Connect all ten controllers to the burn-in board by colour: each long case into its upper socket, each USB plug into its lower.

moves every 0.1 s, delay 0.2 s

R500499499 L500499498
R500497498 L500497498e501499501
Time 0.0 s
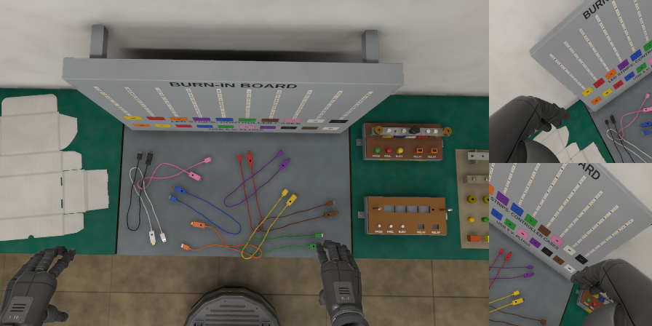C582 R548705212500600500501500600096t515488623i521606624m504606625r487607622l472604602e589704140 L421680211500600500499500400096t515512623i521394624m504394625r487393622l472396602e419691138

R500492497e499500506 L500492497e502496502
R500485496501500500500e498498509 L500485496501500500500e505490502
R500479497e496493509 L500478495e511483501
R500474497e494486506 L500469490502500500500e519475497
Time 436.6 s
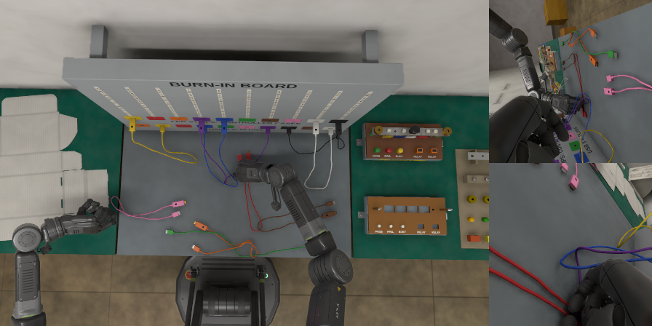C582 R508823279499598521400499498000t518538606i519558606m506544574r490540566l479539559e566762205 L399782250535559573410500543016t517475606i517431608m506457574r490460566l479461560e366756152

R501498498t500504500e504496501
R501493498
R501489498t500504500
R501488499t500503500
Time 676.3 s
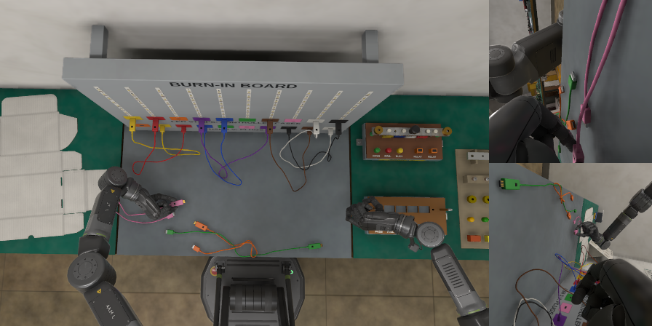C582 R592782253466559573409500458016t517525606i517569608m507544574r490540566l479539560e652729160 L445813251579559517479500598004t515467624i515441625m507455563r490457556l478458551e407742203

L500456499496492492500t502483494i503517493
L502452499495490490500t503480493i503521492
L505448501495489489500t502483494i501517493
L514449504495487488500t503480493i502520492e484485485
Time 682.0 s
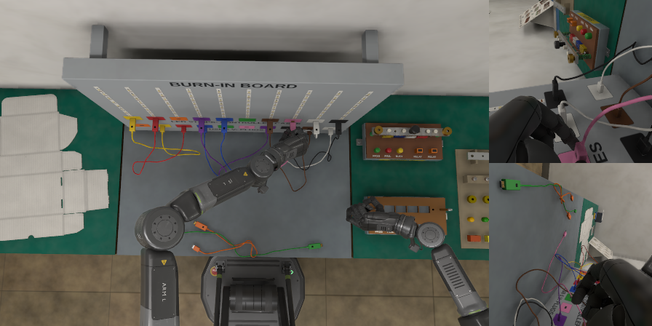C582 R592782253466559573409500458016t517525606i517569608m507544574r490540566l479539560e652729160 L543777307506561579400502506004t518467624i519440626m507455562r490457555l478458550e456711236

L496501506500499496500
L496499508501500501500
hold
hold
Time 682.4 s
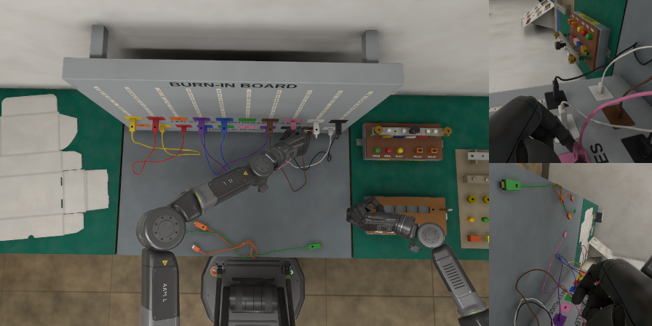C582 R592782253466559574409500458016t517525606i517569608m507544574r490540566l479539560e652729160 L544777307507561579400503507003t518466624i516440626m507455562r490457555l478458550e457711236

hold
hold
hold
L496498507495499500500
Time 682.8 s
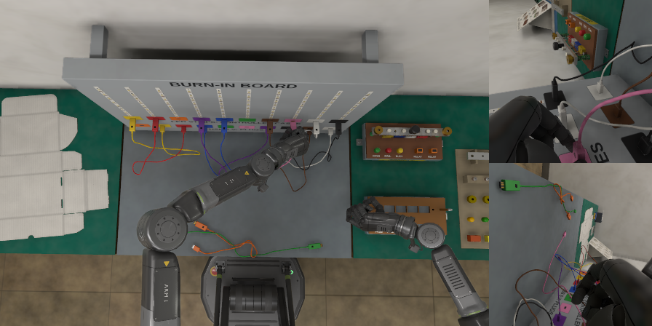C582 R592782253466559574409500458016t517525606i517569608m507544574r490540566l479539560e652729160 L544776307506561579400501507003t519466624i516440626m507455562r490457555l478458550e458710236

L497496507491499500500
L497497506497499500500t500470486i506533483
L497502505507499500500
L496506504513500500500
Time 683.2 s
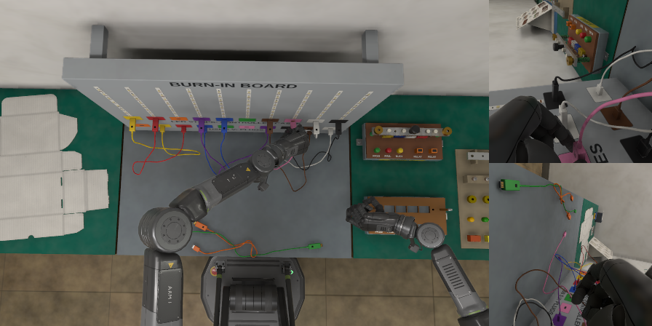C582 R592782253466559574409500458016t517525606i517569608m507544574r490540566l479539560e652729160 L544776308506566574400502507003t519466624i516440626m507455562r490457555l478458550e461705236

L495505504513500499500
L496501505505499500500
L497497507495499500500
L498493508488499500500
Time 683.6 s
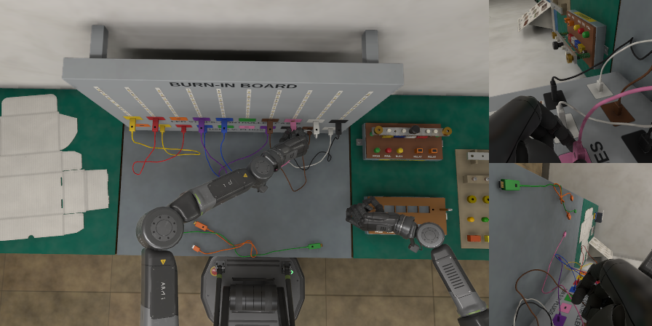C582 R592782253466559574409500458016t517525606i517569608m507544574r490540566l479539560e652729161 L544777307507556583400501507003t518466623i516440626m507455562r490457555l478458550e456714235

L497493508488499500500
L497497505496499500500
L497502503506500500500t499470486
L496506502513500500500
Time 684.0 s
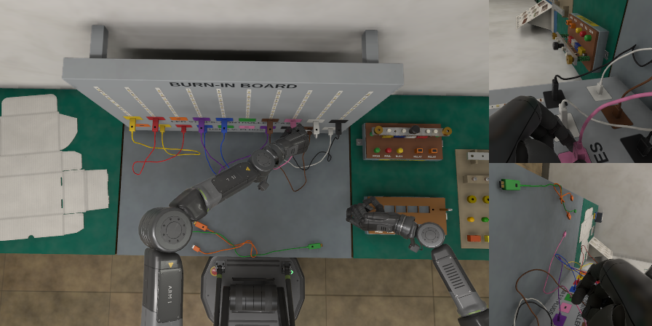C582 R592782253466559574409500458016t517525606i517569608m507544574r490540566l479539560e652729161 L544776308506566575400501507003t518466624i516440626m507455562r490457555l478458550e461705236

L496505503513500499500
L497501504505500499500
L497497505495499500500
L498496506
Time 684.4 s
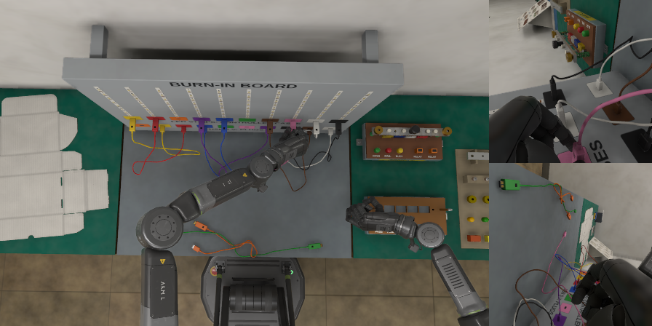C582 R592782253466559574409500458016t517525606i517569608m507544574r490540566l479539560e652729161 L543777308507556583400501507003t517466623i516440626m507455562r490457555l478458550e455715235

hold
hold
L497499504500500500500
hold
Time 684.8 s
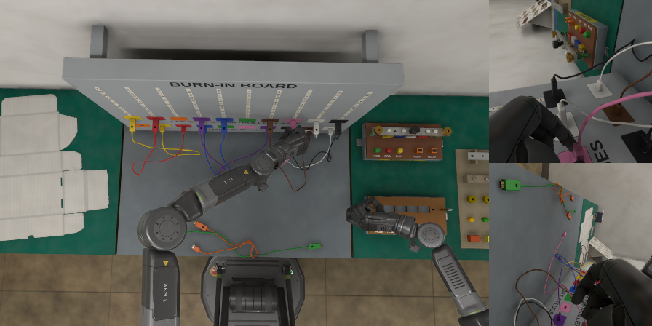C582 R592782253466559574409500458016t517525606i517569608m507544574r490540566l479539560e652729160 L543776308506560579400501507003t516466623i516440626m507455562r490457555l478458550e457711236

hold
L499500500500497496500
L499499497500496493500
L499499498500496493500
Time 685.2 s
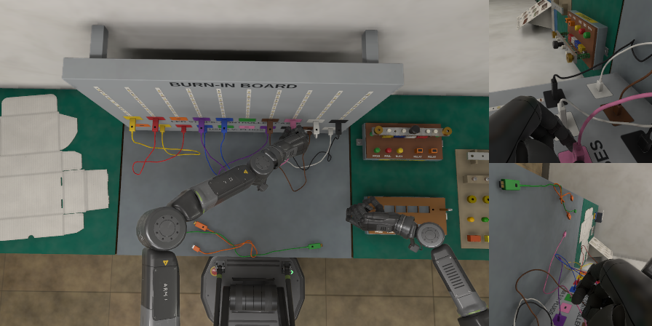C582 R592782253466559574409500458016t517525606i517569608m507544574r490540566l479539560e652729160 L543776308506561579400501507004t516466624i516440626m507455562r490457555l478458550e458710236

L499498500t502473489i505531485
L499498500t502481493i504523490
hold
Lt503477491i505526488
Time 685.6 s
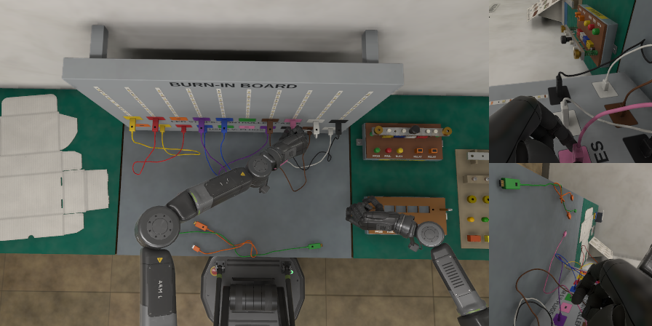C582 R592782253466559573409500458016t517525606i517569608m507544574r490540566l479539560e652729161 L543777308507561579400508502004t514466624i516440626m507455562r490457555l478458550e454717235

Lt503473489i506528487
Lt504470487i506531485
Lt502484495i503516494
Lt500501500i499500500
Li500499500
L499499500t500502500i500499500
Lt500502500i500498500
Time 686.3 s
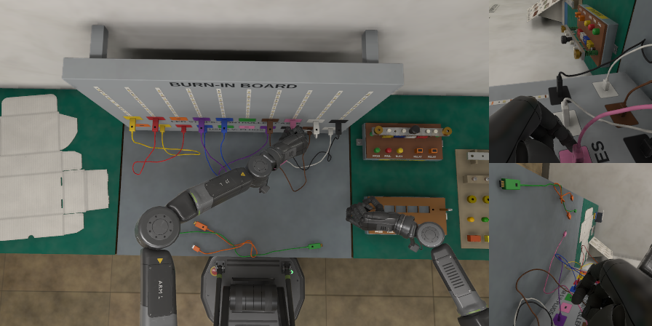C582 R592782253466559573409500458016t517525606i517569608m507544574r490540566l479539560e652729160 L543776308507560579400508502005t514468624i516440626m507455562r490457555l478458550e454717235

Lt499502500i499498500
Lt500507500i499492499m500501504r500502504l501501503
Lt500505500i499493499r500501503l500501503
Li500495500m500501508r500502507l501502506
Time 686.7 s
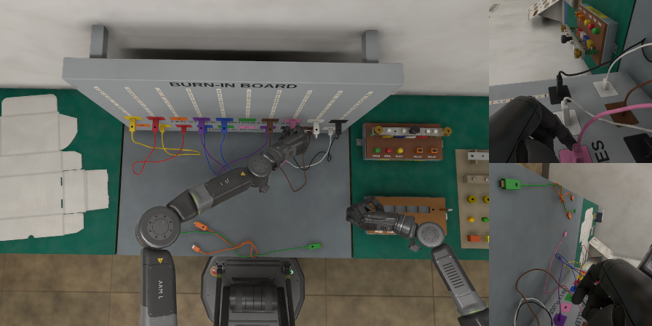C582 R592782253466559573409500458016t517525606i517569608m507544574r490540566l479539560e652729160 L543776308507560579400508502009t514471624i515437626m507455562r490457555l478458550e454717235

Lt501500500i500499500m500500504r500501504l500501503
L498496495m500500503
L497492488m500500502r500500502l500500502
L495488482500499499500
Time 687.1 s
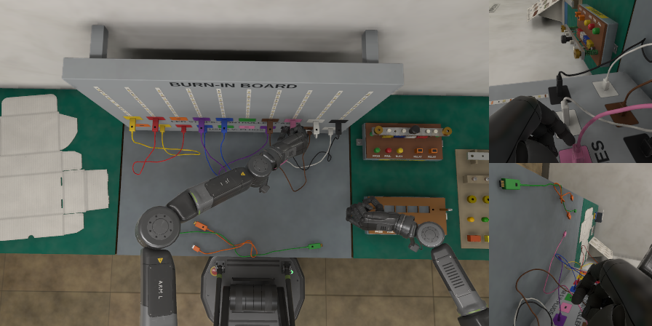C582 R592782253466559573409500458016t517525606i517569608m507544574r490540566l479539560e652729160 L543776308507560579400508502017t514475624i515430625m507457569r490459562l478460556e454717235

L494486477500496498500m500500502r500500502
L492486475500492496500m500500502r500500502l501500502
L491487475500489495500m499500502r500500502e482510495
L489488477501489495500m499500502e485511495
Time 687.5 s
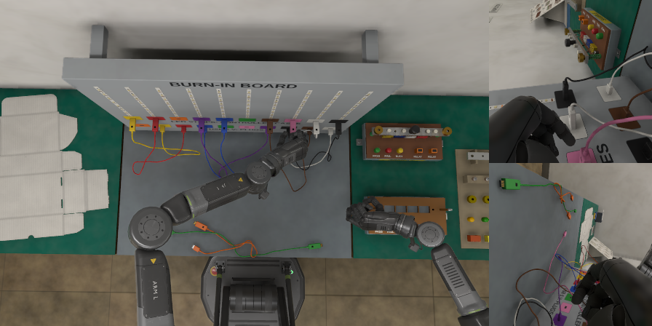C582 R592782253466559573409500458016t517525606i517569608m507544574r490540566l479539560e652729160 L542773302506560580400509500016t515475624i515431625m507457571r490459564l478460558e449716234

L488490478501490495500e486509495
L489493483501493496500e489508496
L493496491e494504498
Le500501500
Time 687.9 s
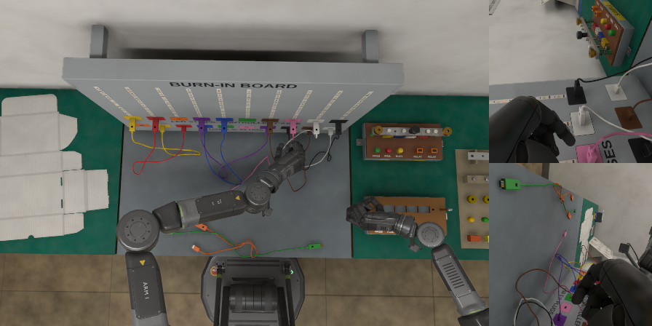C582 R592782253466559573409500458016t517525606i517569608m507544574r490540566l479539560e652729160 L538768293499560580402516487016t515475624i515431625m506457573r490459566l479460559e442720232

hold
hold
hold
Lt500504501i500495501
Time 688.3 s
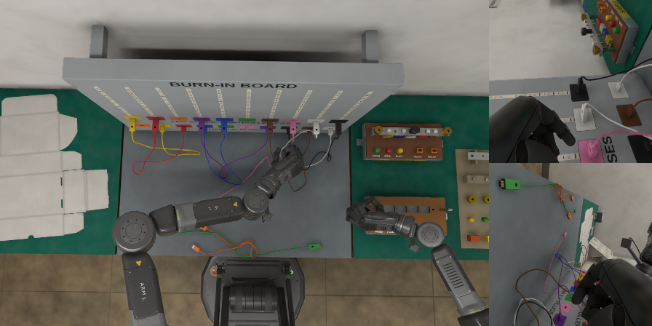C582 R592782253466559574409500458016t517525606i517569608m507544574r490540566l479539560e652729160 L537768291497559580403518484016t515475624i515431625m506457574r490459566l479460559e440721232

Lt500515502i499483502
Lt500528501i500472500
Lt500531498i500471497
Lt501523497i501481497
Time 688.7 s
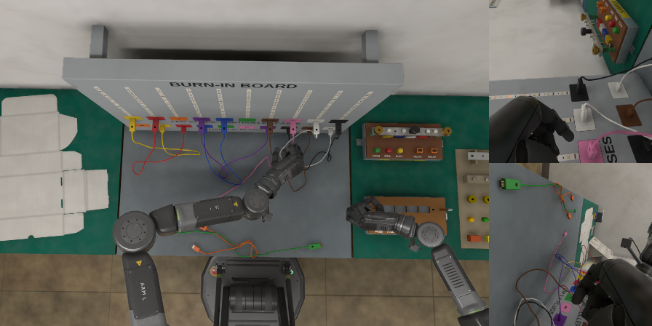C582 R592782253466559573409500458016t517525606i517569608m507544574r490540566l479539560e652729160 L537768291497559580403518484031t515484626i515419627m506457574r490459566l479460559e440721232

Lt500512498
Lt500504499
hold
hold
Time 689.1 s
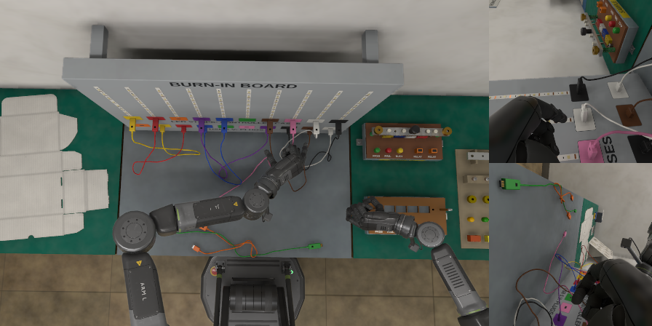C582 R592782253466559573409500458016t517525606i517569608m507544574r490540566l479539560e652729160 L537768291497559580403518484072t515512623i515395624m506457574r490459566l479460559e440721232

Le500510498
Le498525494
Le497536490
L499499499e499541487
Le502542485
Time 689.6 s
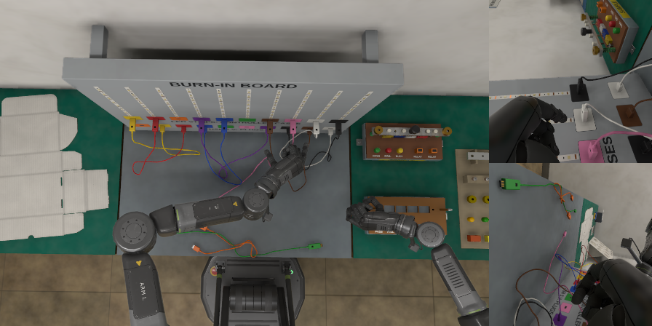C582 R592782253466559573409500458016t517525606i517569608m507544574r490540566l479539560e652729160 L537768291497559580403518484071t515512623i515395624m506457574r490459566l479460559e439725231

Le505541484
Le508541483
Le511540481
Le514539480
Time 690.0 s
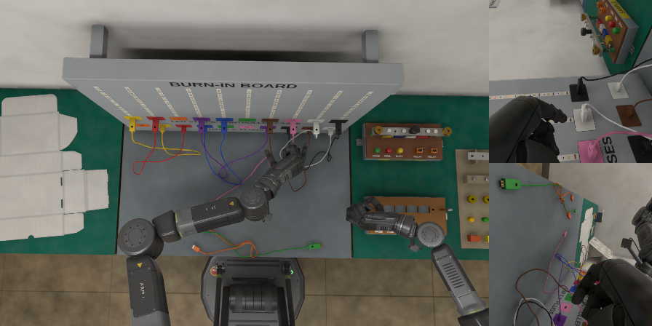C582 R592782253466559573409500458016t517525606i517569608m507544574r490540566l479539560e652729160 L537768291497560580403518484071t515512623i515395624m506457574r490459566l479460559e440740225

Le517537478
Le521535478
Le524534476
Le526531476
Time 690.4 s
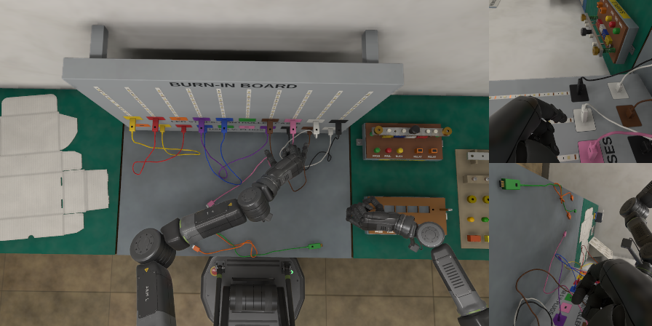C582 R592782253466559573409500458016t517525606i517569608m507544574r490540566l479539560e652729160 L537768291498560580403518484071t515512623i515395624m506457574r490459566l479460559e444755218

hold
Le510509492
hold
hold
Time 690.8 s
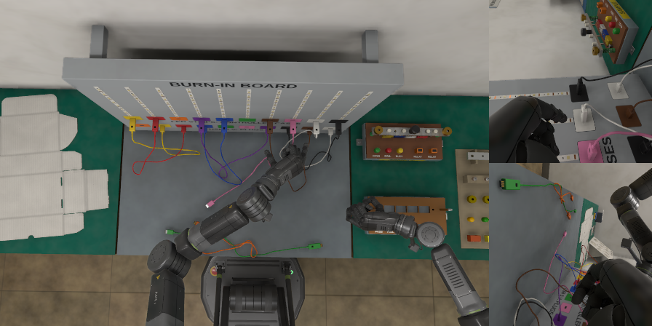C582 R592782253466559573409500458016t517525606i517569608m507544574r490540566l479539560e652729161 L537768291498560580403518484071t515512623i515395624m506457574r490459566l479460559e453766209

hold
L491504495500495501500t500499500i500506501
L482510490500490501500t500494501i500511501
L475516485500485501500t500489501i500515499
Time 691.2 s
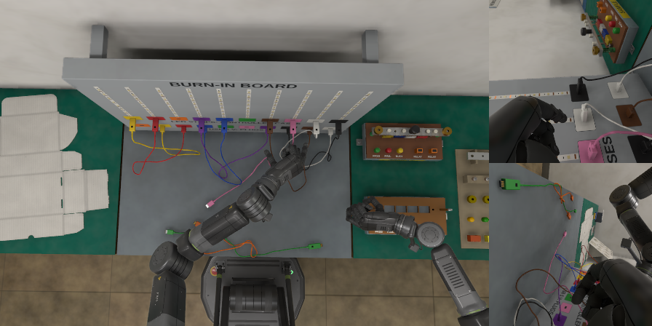C582 R592782253466559573409500458016t517525606i517569608m507544574r490540566l479539560e652729161 L537768291498559580403518484071t515512623i515395624m506457574r490459566l479460559e453767209

L473517483500482501500t500486500i500514492
L474516484500480502500t500487496i500514485e504515479
L476515485499479502500t500488489i501511485e504511484
L477514487499479502500t501488484i501510491e509510484
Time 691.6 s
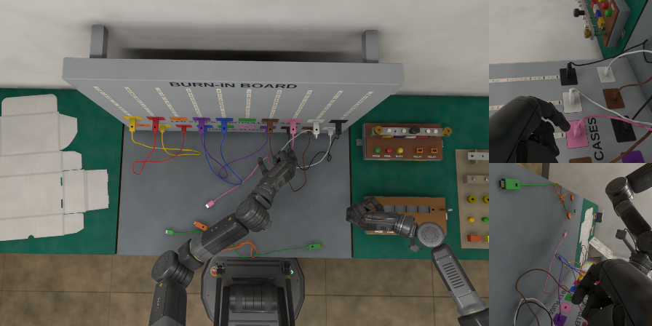C582 R592782253466559573409500458016t517525606i517569608m507544574r490540566l479539560e652729161 L528773286483560578407516467051t515501624i515412622m506457574r490459566l479460559e454774200

L478514487499478502500t501491487i501510497e515512481
L479513488500478502500t501489492i501506499
L480513488499479502500t500494499i500501500
L481513488499479502500t500495498i501506498m500500499r500500499l500500499
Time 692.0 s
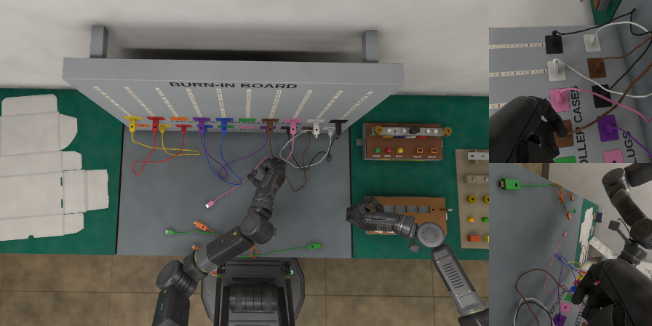C582 R592782253466559574409500458016t517525606i517569608m507544574r490540566l479539560e652729161 L518779281460560570419514442028t516485609i516427608m506457574r490459566l479460559e457779193

L481512489499479502500t500501499i500501500m500500501r500501500l500501500
L481512489499478501500t500498499
L481512490498479501500t501497500r500500501e516502495
L481512489498479501500t500494499i501506498m500499498r500499499l500500499e510498504
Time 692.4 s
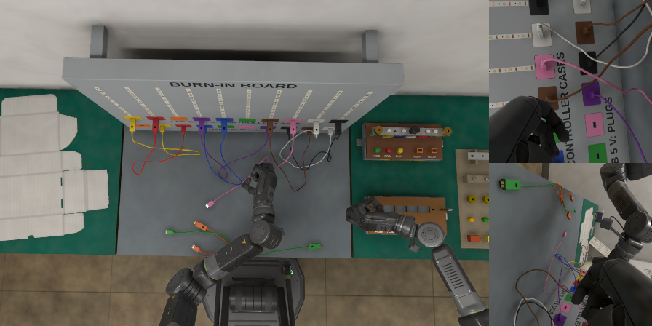C582 R592782253466559574409500458016t517525606i517569608m507544574r490540566l479539560e652729161 L510784275441559555439511422018t517478606i517433607m506457573r490460565l479461559e463782187

L482511489498479502500t500499500i500500501m500499500r500499500l500499500e506496508
L481511490498478501500i500499501l500500501e504494512
L481511490498479501500t500501501r500500501e505494511
L481512490498479501500e503493513
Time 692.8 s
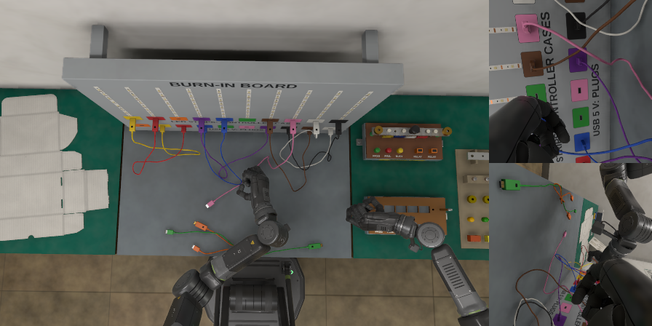C582 R592782253466559574409500458016t517525606i517569608m507544574r490540566l479539560e652729161 L502789270427559534464509407014t517474606i518434607m506456573r490459565l478461559e467782187

L482511489498479501500e502493514
L481512489498479500500e502493513
L480512489498479500500e503495510
L479512489498479500500e502494510
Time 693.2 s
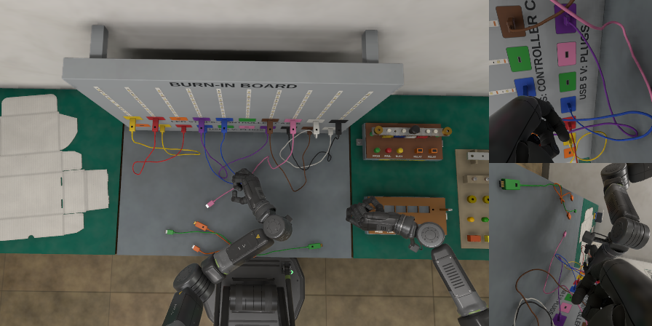C582 R592782253466559574409500458016t517525606i517569608m507544574r490540566l479539560e652729161 L495794265420559511491506401017t517475607i517431608m506456574r490459566l478461560e468779192

L479513488498479500500e506497504
L478514488498479500500e513502493
L478515487498479499500e520506484
L477518485498479499500e521506483
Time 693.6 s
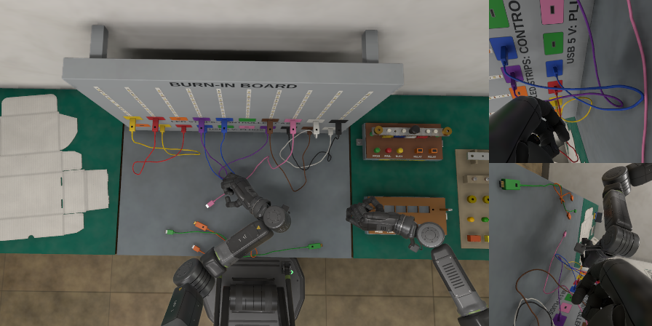C582 R592782253466559574409500458016t517525606i517569608m507544574r490540566l479539560e652729161 L487799260420559486520504402017t517475607i517431608m506456574r490459566l478461560e469777195

L477520485498480500500e517504486
L479523488499482500500e513502492
L483525491499485500500
L490523495500490500500e502498503
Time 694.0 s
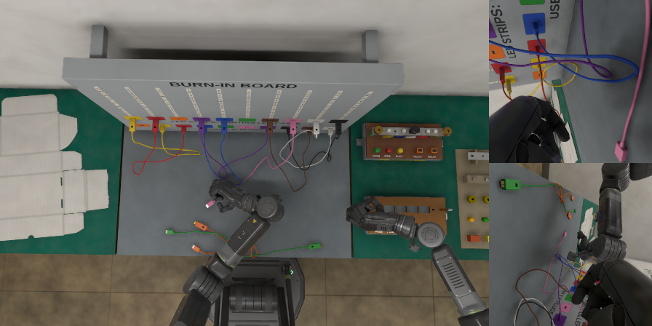C582 R592782253466559574409500458016t517525606i517569608m507544574r490540566l479539560e652729161 L479806254428559463547501412017t517475607i517431608m506456574r490459566l478461560e476779189

L496519498e498497506
L498511500500498500500
L499504500
L499501499500500499500
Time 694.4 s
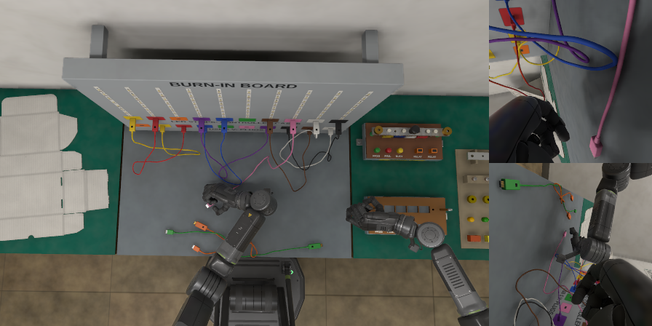C582 R592782253466559574409500458016t517525606i517569608m507544574r490540566l479539560e652729161 L475815251435558452560500420017t517475607i517431608m506456574r490459566l478461560e477779189

hold
hold
L499499500
hold
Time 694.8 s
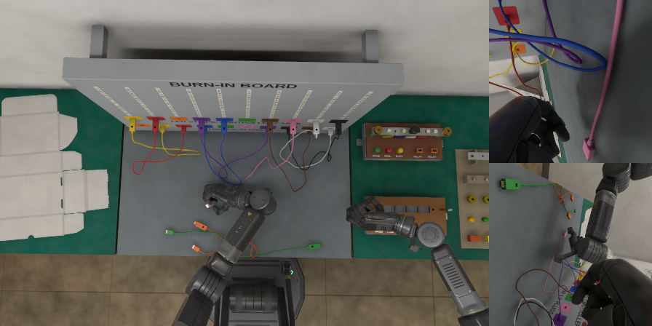C582 R592782253466559574409500458016t517525606i517569608m507544574r490540566l479539560e652729161 L475817250435559451560500420017t517475607i517431608m506456574r490459566l478461560e477779190

hold
L500499501
hold
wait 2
L500506499500501500500t500497500i500503500e497500502
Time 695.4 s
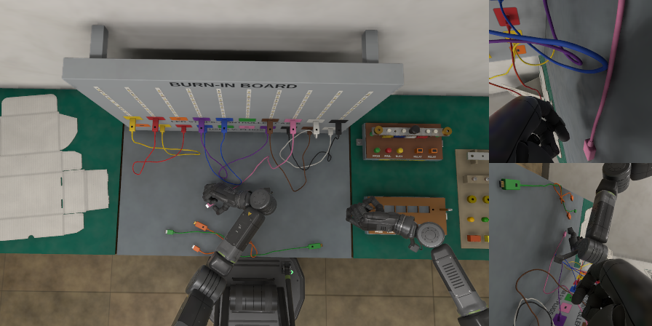C582 R592782253466559574409500458016t517525606i517569608m507544574r490540566l479539560e652729161 L475817251435559451560500420017t517475607i517431608m506456574r490459566l478461560e477779190

L500513499500502500500t501495500i501505500e495499504
L499515499i501505500e495499505
L499512500i500505500e498498504
L500507500t500498500i500505500e500499503
Li500505500
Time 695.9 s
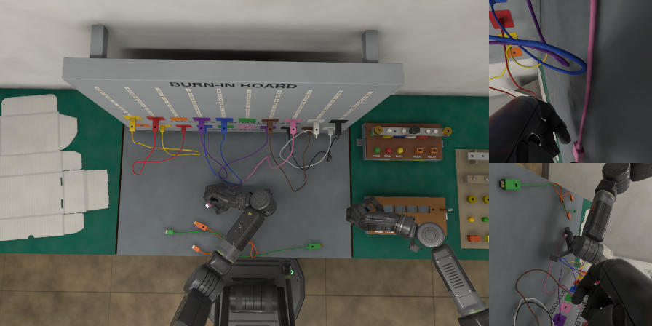C582 R592782253466559574409500458016t517525606i517569608m507544574r490540566l479539560e652729161 L475820251434558452559500419011t518471607i518435608m506456574r490459566l478461560e475779191

Lt501497500i501506500
L499501499t501496500i501506499
Li501506499
Lt500500499i500503498
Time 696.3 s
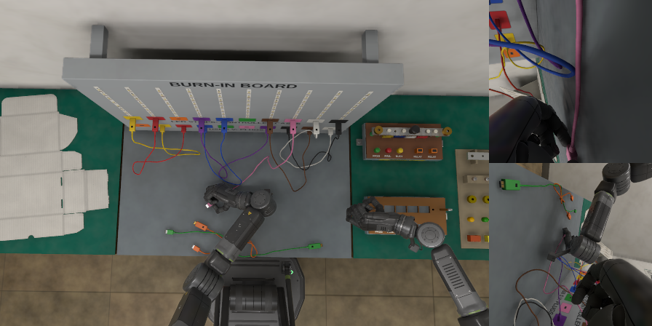C582 R592782253466559574409500458016t517525606i517569608m507544574r490540566l479539560e652729161 L475822251434559453559500419007t517469607i518439609m506456574r490459566l478461560e475778192

Lt501497498i501505497m500500498r500500498l501499498
Lt501494497i502507496m500500497r500500497
Lt501494497m500500497l501500497
Lt501493497i501508496m500500497r500500497l501500497
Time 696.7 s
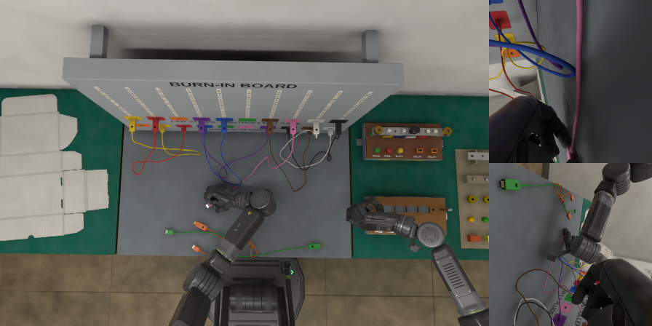C582 R592782253466559574409500458016t517525606i517569608m507544574r490540566l479539560e652729161 L475822251434559453559500419005t517468606i518441608m506456574r490459566l479461560e475778192

Lm500500497r500500497
L500498499t501489495i502513494m500500497r500500497l500500498
L499491499t502483491i504518489m500500497r500500497l500500498
L499483499t502484491i504517489m500500497l500500498e502502495
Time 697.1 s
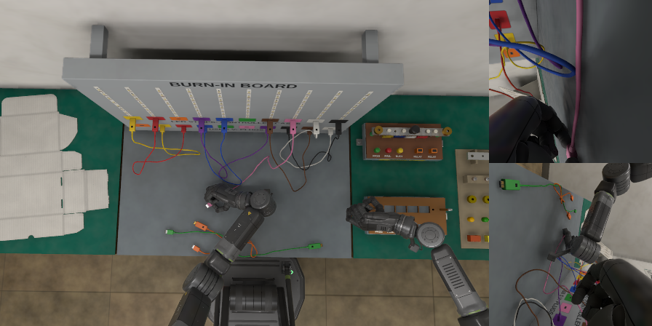C582 R592782253466559574409500458016t517525606i517569608m507544574r490540566l479539560e652729161 L475822251434559453559500419004t517467606i518441608m506456570r490460562l479461556e475778192

L499477500500501499500t501489494i502513493m500500497r500499497l500499498e506503491
L499476500499504497500t501492496i502510495m500500497l500499498e503505489
L499478500499509495500m500500497r499499498l500499498e491506490
L498480499498513493500m500499498r499499498e479507493
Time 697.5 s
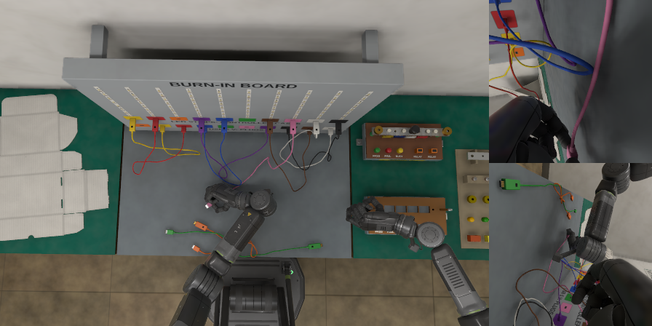C582 R592782253466559573409500458016t517525606i517569608m507544574r490540566l479539560e652729160 L475817251435559453558500419004t518467607i518441609m506456566r491459559l479460553e476779190

L499481499497516491500l500499499e473506494
L499481499496518490500e474505494
L500482500496519489500
L500483500495519490500
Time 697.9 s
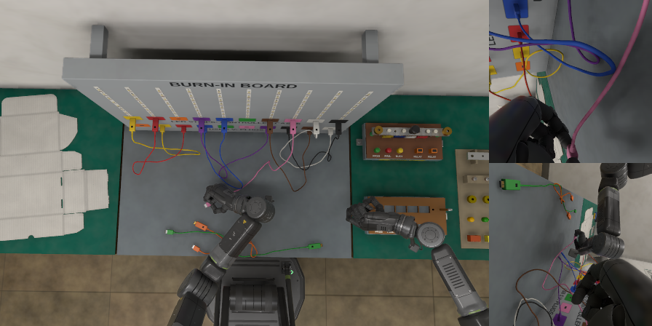C582 R592782253466559573409500458016t517525606i517569608m507544574r490540566l479539560e652729161 L475809251433564462545493411004t518467607i518441609m506455563r490458556l478459551e469782187

L501485501495519491500t501491495i502510494r500499500
L501485502495519492500t501492496
L501486503495519493500e481497504
L502486504494519493500t500492496e481496506
